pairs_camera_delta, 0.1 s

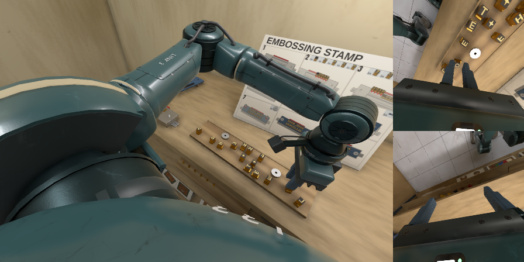R 438 298 -27, 0 68 73, -65 -55 52, 110. L 241 125 411, 0 69 73, 36 -68 64, 19. Base. Head 49 47. Camera 441, 0 -68 -73

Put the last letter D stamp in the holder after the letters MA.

R: position x=+0 y=+0 z=+0 | L: position x=+2 y=+3 z=+1 rotation rx=-0.1 ry=+0.2 rz=-0.1 | base forward=+0 left=+0 turn_left=+0.0
